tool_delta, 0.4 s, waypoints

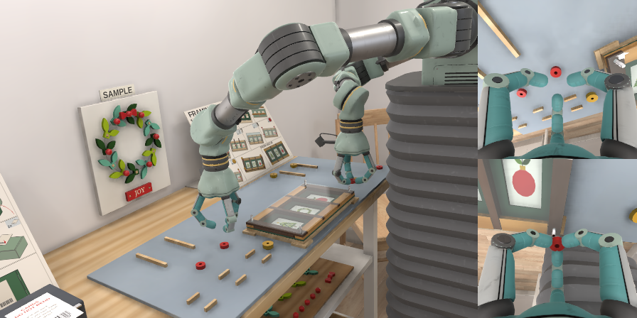R 277 428 1117, 0 100 0, 86 0 51, 16, tips 0 -17 132, 14 8 133, -14 8 133. L -78 434 914, 0 100 0, 58 0 81, 32, tips 0 24 132, 20 -12 132, -21 -12 132. Base. Camera 492, -3 28 96, 100 9 0

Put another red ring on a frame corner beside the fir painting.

R503494504500500500485t500502499i496496497m505497496 L498498517500500500501t500501500i500500500m500500500 B500500500
